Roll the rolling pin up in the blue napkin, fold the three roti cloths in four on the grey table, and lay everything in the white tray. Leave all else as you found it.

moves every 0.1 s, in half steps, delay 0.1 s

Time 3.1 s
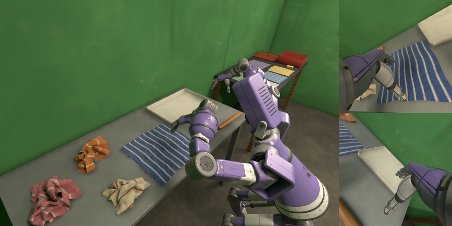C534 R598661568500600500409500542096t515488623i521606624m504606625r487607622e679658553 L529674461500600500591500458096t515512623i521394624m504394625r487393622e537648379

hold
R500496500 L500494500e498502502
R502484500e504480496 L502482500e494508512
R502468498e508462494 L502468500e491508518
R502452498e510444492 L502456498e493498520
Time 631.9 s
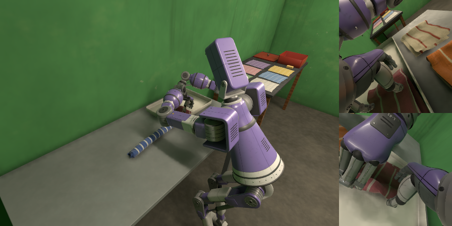C534 R523704587499600499434498424066t515506624i521588625m504587625r487588622e604665580 L544704569500600500435500424056t515489624i521418625m504417625r488417622e503664483

R488448504t500504500i500495500m500495500r500495500 L504448496t500492500i500503500m500501500
R486450503502498498500t500503500i500495500m500495500 L504450496t500498500i500502500
R488456506i500495500m500495500r500495500 L502456496500498500500t500495500i500503500m500502500r500502500
R492470504t500504500i500498500m500499500r500496500 L502468498t501485498i500509499m500506499e496476502
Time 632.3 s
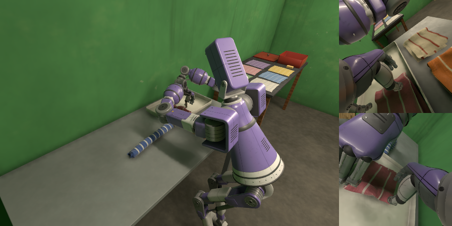C534 R521695588500600500435500424055t515512624i521582625m504582625r487584622e600660581 L545695569500600500435500424050t515484624i521420625m504418625r488420622e502659484

R496484502t501513499i500493500m500497500 Lt500501500i500501500m500501500
Rt500501500i500499500m501500500 Lt500504500i500499500m500501500
Rm500499500 L500502500
hold
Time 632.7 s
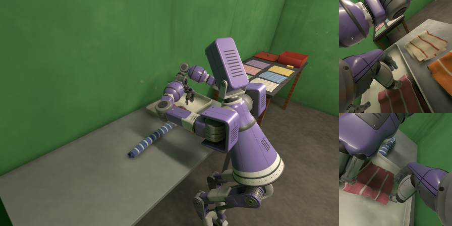C534 R520690588500600500435500424040t516522624i521575625m504578625r487579622e598658580 L545690568500600500435500424044t515481624i521423625m504421625r488421622e501656484

B497500500
B488500500
B475500499
B461499499
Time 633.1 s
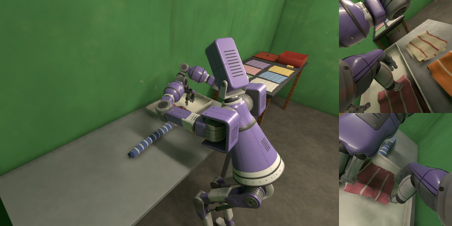C534 R521691588500600500435500424046t515516624i521578625m504578625r487579622e599658579 L546690568501600500435500424047t515484624i521422625m504422625r488421622e503656483

B448499499
B439499499
B435499499
B436499499
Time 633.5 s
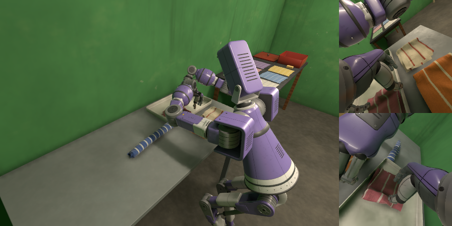C534 R536690576500600500435500424046t515516624i521578625m504578625r487579622e614658567 L562690556500600500435500424047t515484624i521422625m504422625r488421622e518656471

B438499499
B445499499
B453499499
B466500499
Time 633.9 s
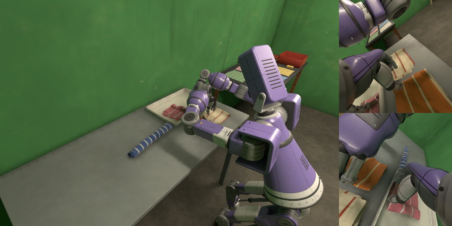C534 R557690560500600500435500424046t515516624i521578625m504578625r487579622e634658552 L582690540500600500435500424047t515484624i521422625m504422625r488421622e538656456

B481500499
hold
hold
hold
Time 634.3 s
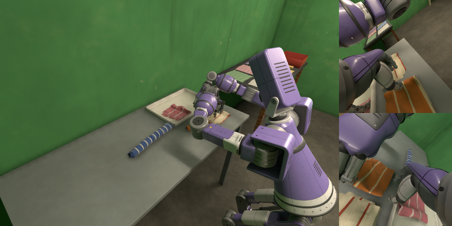C534 R565690553500600500435500424046t515516624i521578625m504578625r487579622e642658545 L590690533500600501435500424047t515484624i521422625m504422625r488421622e545656450

hold
hold
hold
hold
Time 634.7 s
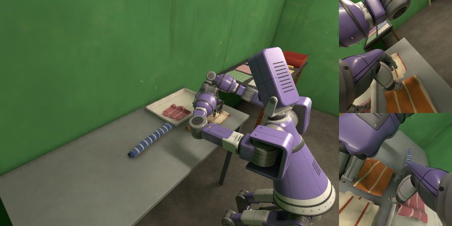C534 R564690554500600500435500424046t515516624i521578625m504578625r487579622e642658546 L590690534500600500435500424047t515484624i521422625m504422625r488421622e545656450

R498514492t500501500i500499500m500498500r500498500 L498514492t500499500i500501500m500502500r500502500
R499530480t500505500i500498500m500499500r500496500 L499530482t500495500i500502500m500501500r500503500
R499548472498498500500t500502500m500499500r500498500 L499548474500498500500t500498500m500502500r500502500
R499554470498498502500t500504500i500498500m500499500r500498500 L499554472t500496500i500502500r500502500
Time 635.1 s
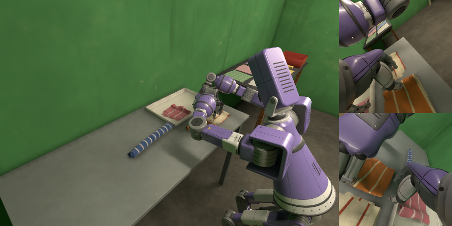C534 R564693552500600500435500424044t515518624i521577625m504577625r487577622e643660545 L590693532500600500435500424045t515483624i521423625m504423625r488423622e544658448

R499554474t501512498i500493499m500496499 L499556476t501488498i500507499m500505499
R499548480t500501500i500499500m500500501 L499550482t500499500i500501500m500501500
R498542488t500507499i500495500m500497500 L500542488t499503500m500501500
R498540492t499493501i500502501m500499501 L500540492i500498501
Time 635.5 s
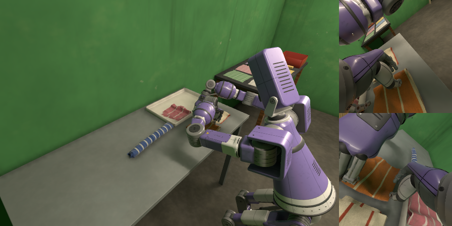C534 R564704547499600499435499424032t516526623i521572625m504575625r487575622e645666544 L589704527500600500435500424032t516474623i521428625m504426625r488425622e542665443

R500534494m500499500 L500534496
R500530496i500503500 L500530498
R500522498 L500522498
R500516500 L500516498
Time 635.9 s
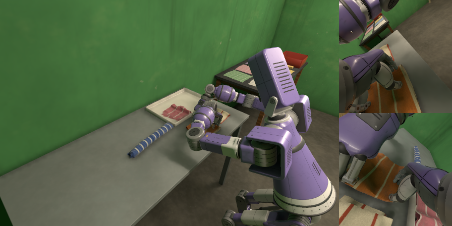C534 R564711546499600499435499424039t515520624i521574626m504574625r487575622e646670543 L589711526500600500435500424040t515481624i521426626m504426625r488425622e542669442

R500508500 L500508500
hold
hold
hold
